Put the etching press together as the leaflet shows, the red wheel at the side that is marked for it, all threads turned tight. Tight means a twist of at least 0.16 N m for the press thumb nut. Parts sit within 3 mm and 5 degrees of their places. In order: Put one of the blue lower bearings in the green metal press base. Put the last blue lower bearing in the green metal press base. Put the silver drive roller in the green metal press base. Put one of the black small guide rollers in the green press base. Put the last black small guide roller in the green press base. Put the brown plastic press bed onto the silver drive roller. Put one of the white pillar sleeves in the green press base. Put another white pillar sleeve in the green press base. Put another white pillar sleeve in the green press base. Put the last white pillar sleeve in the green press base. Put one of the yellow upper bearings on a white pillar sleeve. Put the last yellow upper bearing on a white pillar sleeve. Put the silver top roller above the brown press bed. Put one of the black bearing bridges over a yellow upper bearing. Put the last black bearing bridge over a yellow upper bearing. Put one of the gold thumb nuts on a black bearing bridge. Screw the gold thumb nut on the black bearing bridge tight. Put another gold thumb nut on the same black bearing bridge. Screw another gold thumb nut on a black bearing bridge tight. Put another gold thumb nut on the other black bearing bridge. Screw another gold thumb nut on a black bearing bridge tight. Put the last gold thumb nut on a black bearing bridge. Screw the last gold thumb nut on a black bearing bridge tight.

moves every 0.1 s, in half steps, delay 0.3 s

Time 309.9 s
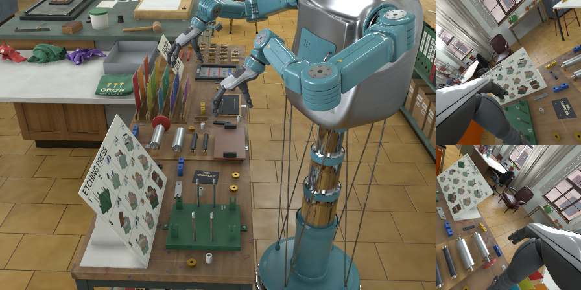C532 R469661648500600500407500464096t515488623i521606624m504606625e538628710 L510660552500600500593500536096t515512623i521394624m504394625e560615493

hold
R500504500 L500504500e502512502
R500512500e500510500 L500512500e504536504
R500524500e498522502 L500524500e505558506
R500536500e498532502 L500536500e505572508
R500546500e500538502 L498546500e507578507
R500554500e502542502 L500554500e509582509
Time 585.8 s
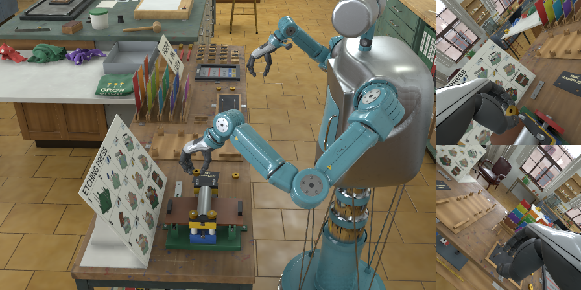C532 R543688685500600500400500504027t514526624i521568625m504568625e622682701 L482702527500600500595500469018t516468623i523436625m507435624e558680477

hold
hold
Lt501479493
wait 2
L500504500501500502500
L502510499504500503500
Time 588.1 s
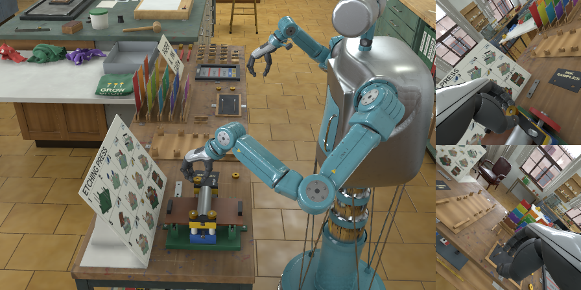C532 R543687685500600500400500504027t514526624i521568625m504568625e622682701 L483708527498600503591503459018t515468624i523436625m507435624e561683475

L497504499500600500500t501483494i499507498m499508497
L497502499500586500500t500494498i500502499m500503499
L498502501500566500500t500501500i500499500m500499500
L499502503500538500500t499501500i500499500m500499500
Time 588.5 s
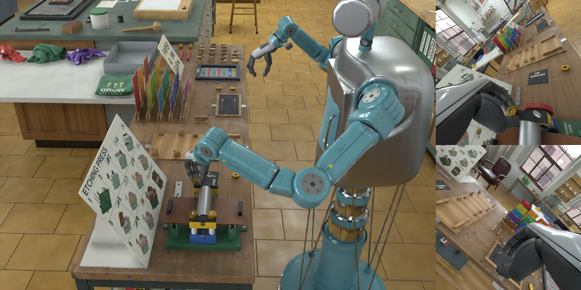C532 R543687685500600500400500504027t514526624i521568625m504568625e622682701 L483708527500600503551503414018t516468624i523436625m507435624e557678475

Lt499501500i500498500m500498500
Lt499501500i500498500m500497500
Lt499503500i500497500m500496500
Li500499500m500498500
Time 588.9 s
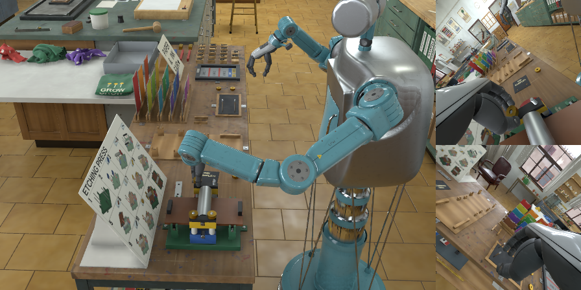C532 R543688685500600500400500504027t514526624i521568625m504568625e622682701 L482709527501600503513503401022t516471624i524435625m506434625e549673483

Lt499502500
Lt500502500i500499500
Lt500502500
Li500498500m500499500
hold
Lt500501500
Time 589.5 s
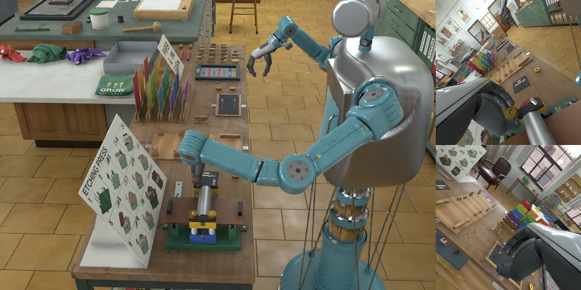C532 R543687685500600500400500504027t514526624i521568625m504568625e622682701 L482709527501600503513503401029t515475624i524432625m506431625e549673483

Lm500500501
hold
L501500502491500500500
L499502507479500500500
L492502514479500500500
L484502516486500499500
L479502521
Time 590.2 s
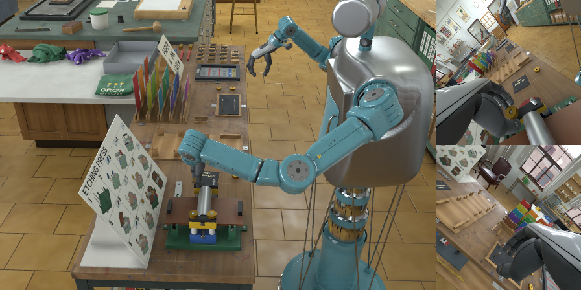C532 R543688685500600500400500504027t514526624i521568625m504568625e622682701 L482709527501600501513501401031t515476624i524430625m506430626e549673483

L478502526
L490502535
L506502540t501495500
L526502531t503493500
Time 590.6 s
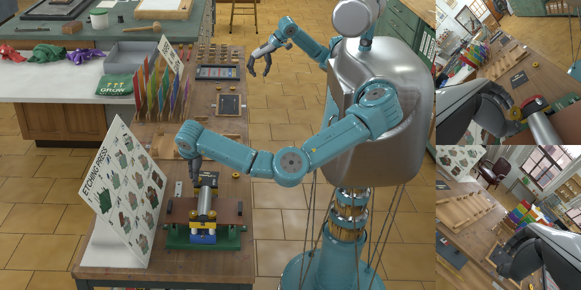C532 R543687685500600500400500504027t514526624i521568625m504568625e622682701 L479709530502599490513489401035t514480624i524430625m506430626e544669490

L541502516t507492500
L543502492t512493501
L536502471t515499502
L512502459t511505502
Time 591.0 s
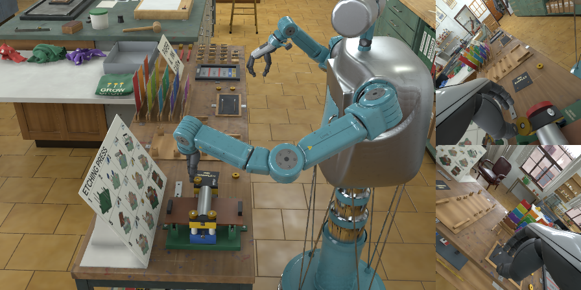C532 R542688685500600500400500504027t514526624i521568625m504568625e622682701 L479709536501599490513490401034t506479624i524430625m506430626e544671491

L489500460t505508501
L476500477t500506500
L470500492t497506500
L468502509t495503500
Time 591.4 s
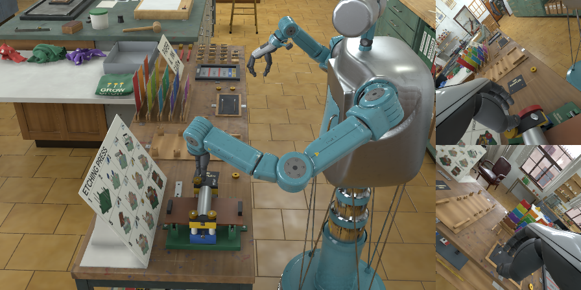C532 R543687685500600500400500504027t514526624i521568625m504568625e622682701 L486709532501599489513489401026t519471624i524430625m506430626e548673485

L471502523t494500500
L488502536t494497499
L506500540t496494499
L527502533t500491499
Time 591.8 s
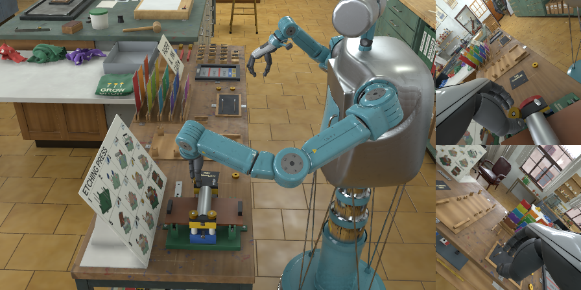C532 R543687685500600500400500504027t514526624i521568625m504568625e622682701 L480710529502599490514490401036t520481625i524430625m506430626e545670488

L540500519t505489499
L541500495t510490500
L536500475t515493501
L521500463t516501502
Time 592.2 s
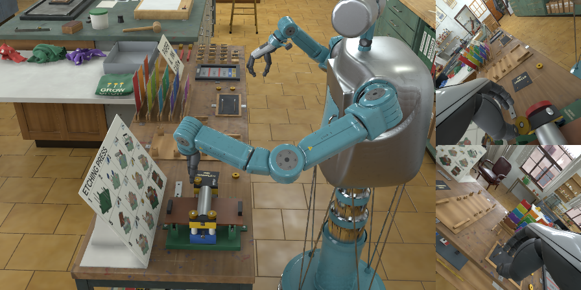C532 R542688685500600500400500504027t514526624i521568625m504568625e622682701 L480710536500599490513490401035t503480623i524430625m506430626e545672490

L496502456t514510503
L474504466t508514503
L466504485t501515503
L467502507t498512502
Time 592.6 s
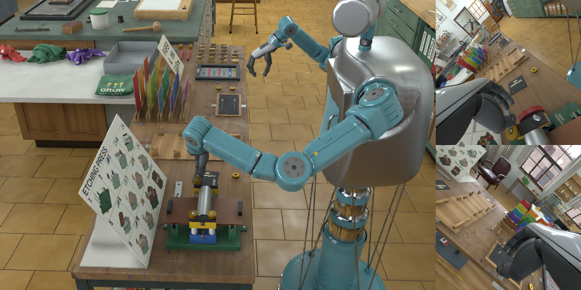C532 R543688685500600500400500504027t514526624i521568625m504568625e622682701 L486709534501599490512490401018t515463621i524430625m506430626e548673486

L471502523t497507501
L485504536t495502500
L505504541t494495500
L526502534t493488500
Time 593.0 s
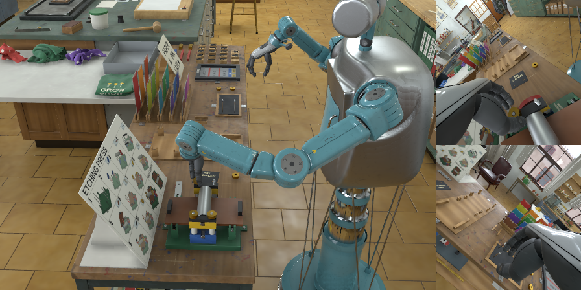C532 R543687685500600500400500504027t514526624i521568625m504568625e622682701 L480710529502599490513490401036t526481625i524430625m506430626e545671488

L538502522t494480499
L537500505t499473499
L531500490t505469498
L512498480t506468497
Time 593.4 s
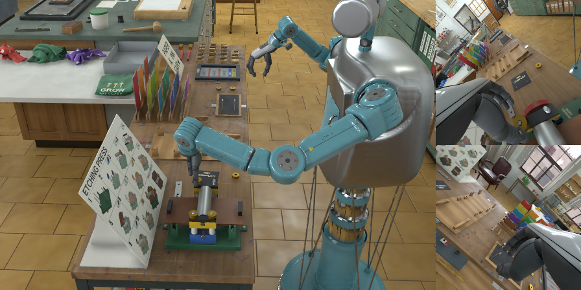C532 R543687684500600500400500504027t514526624i521568625m504568625e622682701 L480710534501599489514489402053t514498625i524430625m506430626e544671491

L491498475t504474495
L473498481t501483496
L467498493
L463498512t492494498
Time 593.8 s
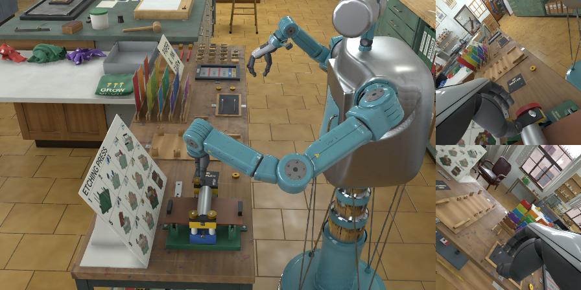C532 R543687685500600500400500504027t514526624i521568625m504568625e622682701 L486710532501599489513489401032t515477624i524430625m506430626e548674485

L463500528t490495499
L479500544t488491498
L503500551t492487497
L528500535
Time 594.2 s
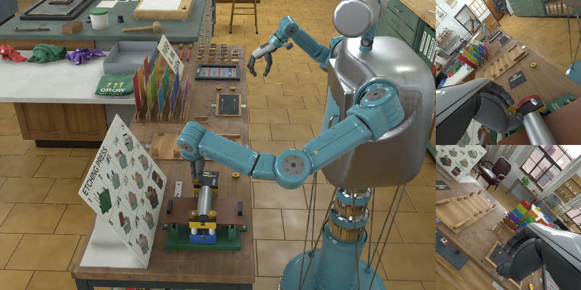C532 R543687685500600500400500504027t514526624i521568625m504568625e622682701 L481710528502599489514489402029t525474624i524430625m506430626e546671488

L541502512t501502501e521518468
L542500488t504509502e526514456
L535498473t504510502
L515496457504500500500t504512503
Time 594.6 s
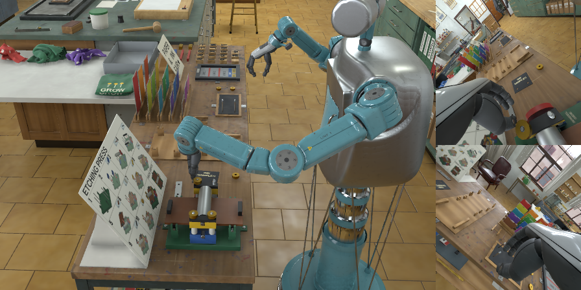C532 R543688685500600500400500504027t514526624i521568625m504568625e622682701 L480710537501599490513490401021t510466622i524430625m506430626e544672492

L491496450510500501500t502511502
L476498461514500501500t501504501
L475502475514500501500t500500499
L484502488510500501500
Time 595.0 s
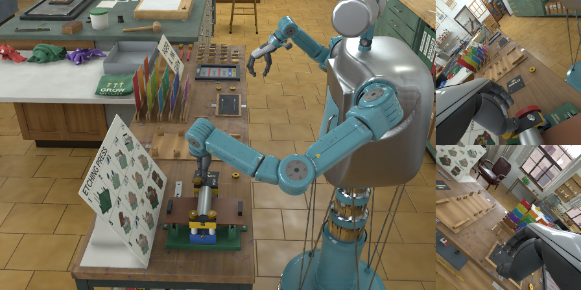C532 R543687685500600500400500504027t514526624i521568625m504568625e622682701 L487710532501600491513491401029t515474624i524430625m506430626e549674483

L494500497
hold
hold
L499498507493500499500
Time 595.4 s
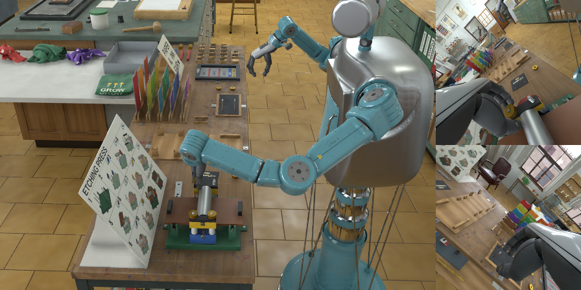C532 R543688685500600500400500504027t514526624i521568625m504568625e622682701 L483710526500600500513500401032t516477624i524430625m506430626e549674483

L498498513486500499500
L493498516485500497500
L484502516487500498500
L477502520
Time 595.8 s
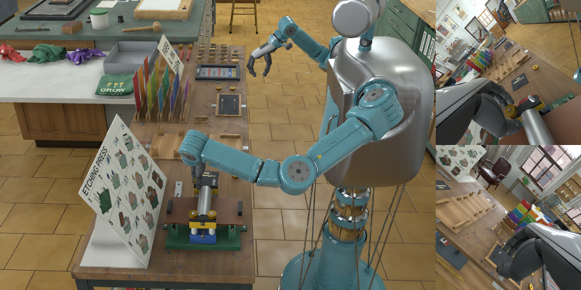C532 R543688685500600500400500504027t514526624i521568625m504568625e622682701 L482710527500600499513499401032t516477624i524430625m506430626e549673483

L478502526
L490502535t500497501
L506502540t501495500
L526502531t503492500
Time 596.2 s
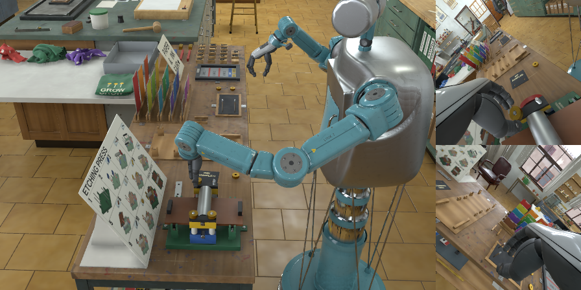C532 R543687685500600500400500504027t514526624i521568625m504568625e622682701 L479710530501599490513490401035t515479624i524430625m506430626e545670489

L541502516t506491500
L543502492t511494500
L535502469t514500501
L512502459t510505501
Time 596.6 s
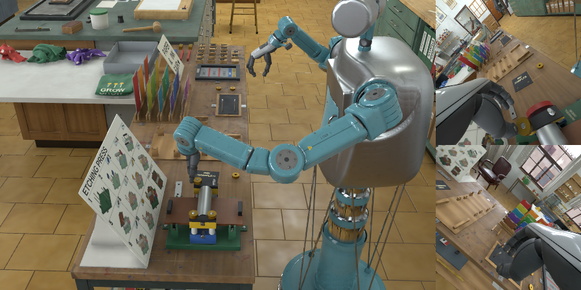C532 R542688685500600500400500504027t514526624i521568625m504568625e622682701 L479710536500599490513490401034t507479624i524430625m506430626e544671491

L489502460t504508501
L475500475t500508501
L469500490t497506501
L468500509t496503501
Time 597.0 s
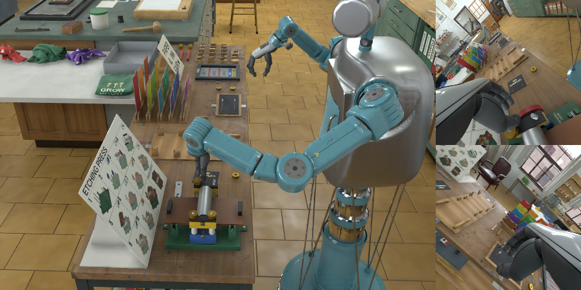C532 R543687685500600500400500504027t514526624i521568625m504568625e622682701 L486710533501599490513490401025t520470624i524430625m506430626e548674485

L473502522t494500500
L490504535t495497499
L506502540t496494499
L526502534t500491499
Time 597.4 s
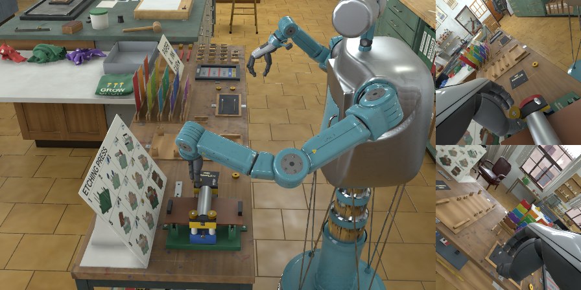C532 R543687685500600500400500504027t514526624i521568625m504568625e622682701 L480710529501600490513490401036t520481625i524430625m506430626e545671489

L540502519t505489499
L543502494t511489500
L537500472t515495501
L522500453503496498500t514504502
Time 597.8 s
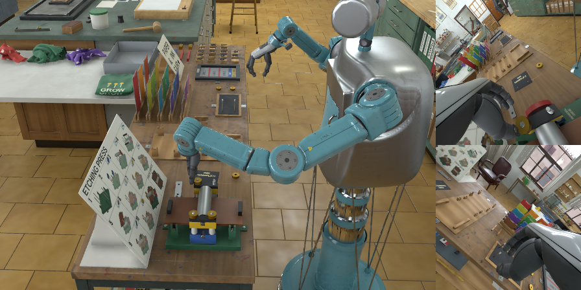C532 R542688685500600500400500504027t514526624i521568625m504568625e622682701 L479710536500599490513490401038t505483624i524430625m506430626e544671491

L502498446509496500500t509510502
L485500456513498502500t504512502
L478502473514500501500t499508501
L485502490510500501500t495504501
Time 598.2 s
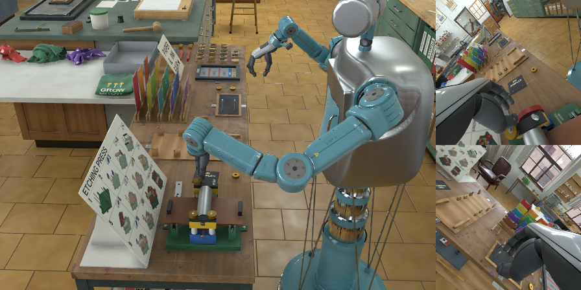C532 R543688685500600500400500504027t514526624i521568625m504568625e622682701 L486710533501600491513491401020t518465622i524430625m506430626e548674485

hold
Lt496500500
hold
hold
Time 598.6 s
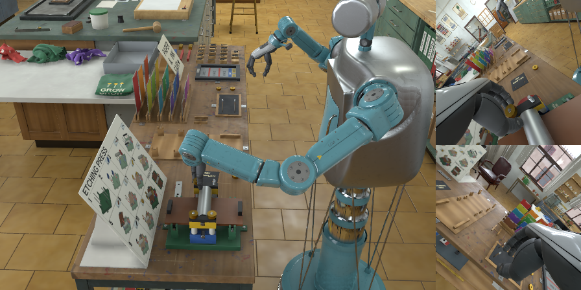C532 R543688685500600500400500504027t514526624i521568625m504568625e622682701 L482710526500600500514500401032t519477624i524430625m506430626e549674483

L501500506495500498500
L500500512487500498500
L492500514485500497500
L484502516487500498500
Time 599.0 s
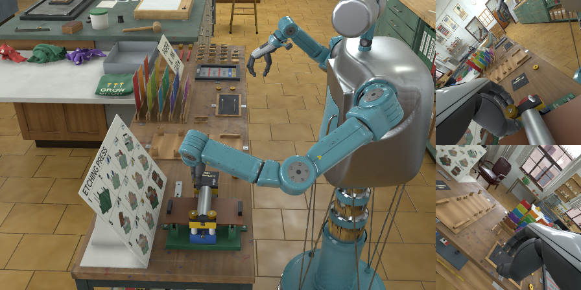C532 R543688685500600500400500504027t514526624i521568625m504568625e622682701 L482710526500600499514500401032t515477624i524430625m506430626e549674483

L478502522493500499500
L479502528t500499500
L489502534
L506502540t501495500
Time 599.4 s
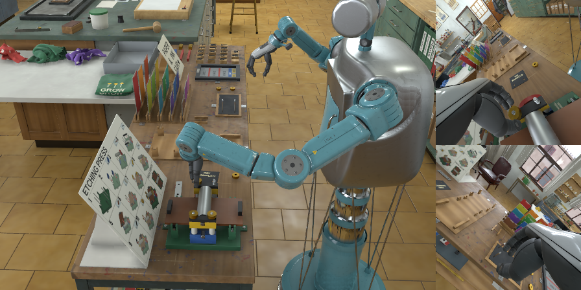C532 R543688685500600500400500504027t514526624i521568625m504568625e622682701 L480710529501600490514490401033t515478624i524430625m506430626e546672487

L529500539t503493500
L547500527t507491500e521520472
L553500496t512493500
L541500463t510499500
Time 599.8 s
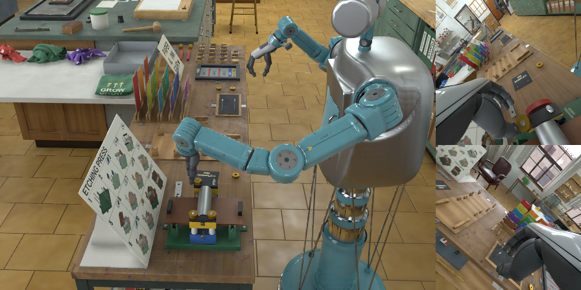C532 R542688685500600500400500504027t514526624i521568625m504568625e622682701 L479710536501599490514489401036t508481624i524430625m506430626e543671492

L512498448506500499500t502502500
L488496450510500501500t498504500
L477498463514500501500
L476500477514500501500
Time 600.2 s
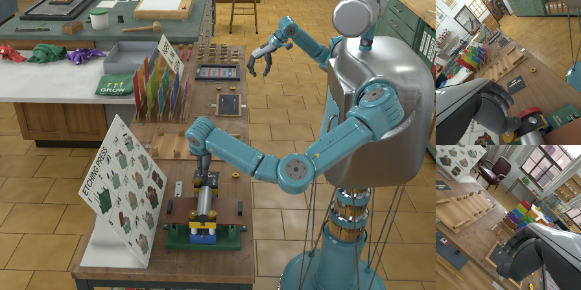C532 R543687685500600500400500504027t514526624i521568625m504568625e622682701 L487710533501599490513490401028t518473624i524430625m506430626e548674485

L482502489510500501500
hold
hold
hold
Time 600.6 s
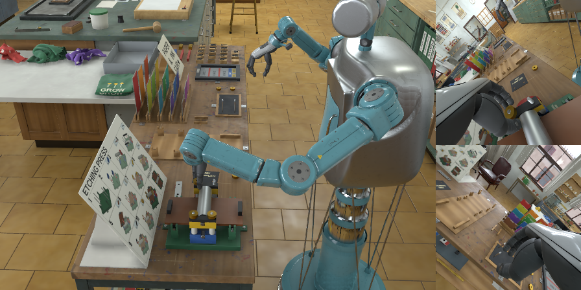C532 R543688685500600500400500504027t514526624i521568625m504568625e622682701 L483710526500600500513500401032t516477624i524430625m506430626e549674483

L502500499500464500500
L501500497499428498500
L502500499500414500500
L501500502501414502500t500497500i500501501m500503500
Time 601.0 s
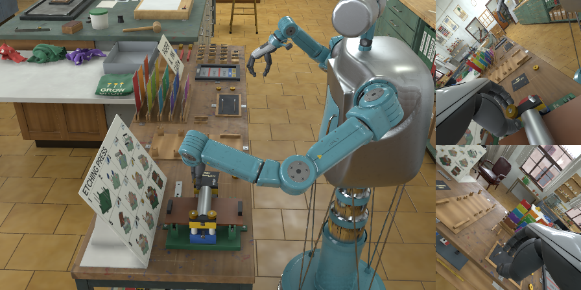C532 R543688685500600500400500504027t514526624i521568625m504568625e622682701 L482710526500600500516500401032t516477624i524430625m506430626e549674483

L501500502500412500500t500495500i500507500m500506499
L503502501502418499500t501493500i500511500
L501502502503448501500t501496500i500500499m500505500
Lt500497500i499498499m500499500
